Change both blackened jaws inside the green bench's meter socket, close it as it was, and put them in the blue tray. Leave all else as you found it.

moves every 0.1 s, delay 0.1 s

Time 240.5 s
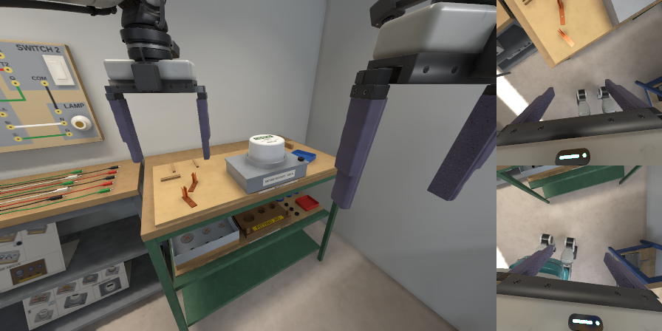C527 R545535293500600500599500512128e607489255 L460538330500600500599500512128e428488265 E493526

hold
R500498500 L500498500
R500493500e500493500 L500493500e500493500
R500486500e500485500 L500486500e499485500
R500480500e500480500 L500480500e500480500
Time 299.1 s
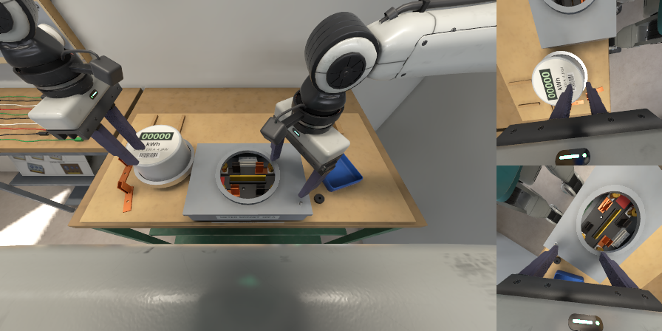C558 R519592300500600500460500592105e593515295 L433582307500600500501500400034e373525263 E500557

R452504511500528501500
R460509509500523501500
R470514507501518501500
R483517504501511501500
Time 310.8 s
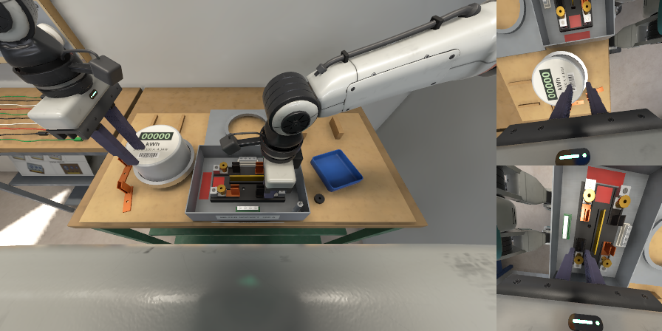C558 R513605296501600500499500600024e584514299 L433582307500600500501500400034e373525263 E500557

R532500502
R527500499
R509500494
R483500493
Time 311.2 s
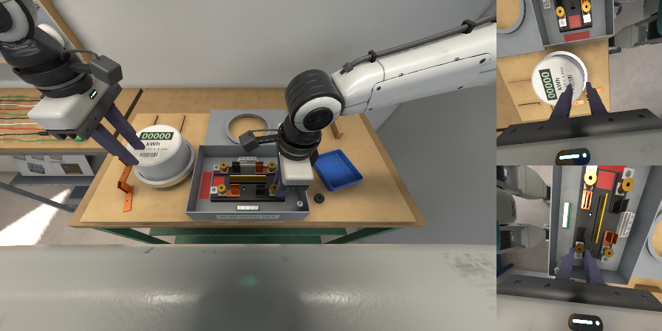C558 R521605295500600500499500600024e593515295 L433582307500600500501500400034e372525263 E500557

R467499497e466495513
R473500501e474498510
R492500506
R517500507
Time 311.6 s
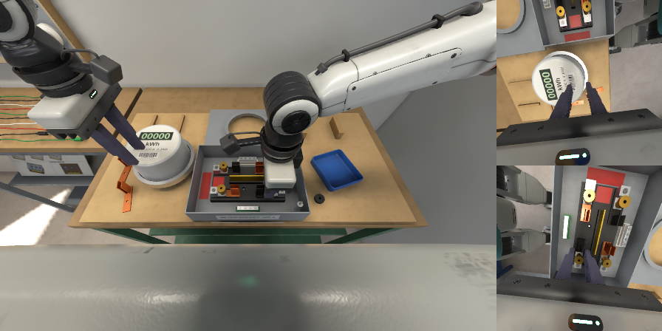C558 R513604296501600500499500600024e584515299 L433582307500600500501500400034e373525263 E500557

R533500502
R527500499
R508500494
R483500493
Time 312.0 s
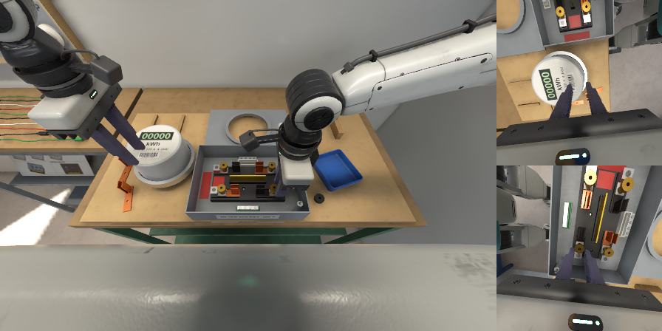C558 R521604295500600500499500600024e593515295 L433582307500600500501500400034e372525263 E500557

R467499497e467495513
R473499501
R492499506
R517500507
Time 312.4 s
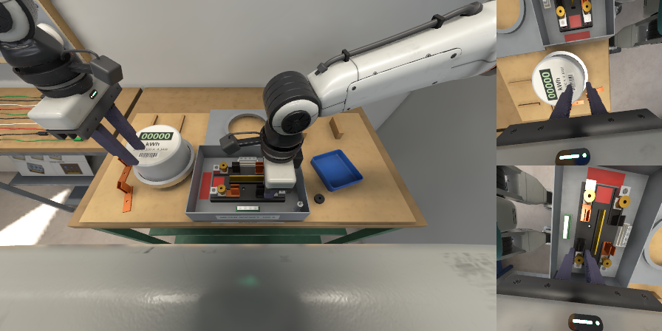C558 R513604296501600500499500600024e584514299 L433582307500600500501500400034e373525263 E500557

R533501502
R528500499
R510500495
R492500495
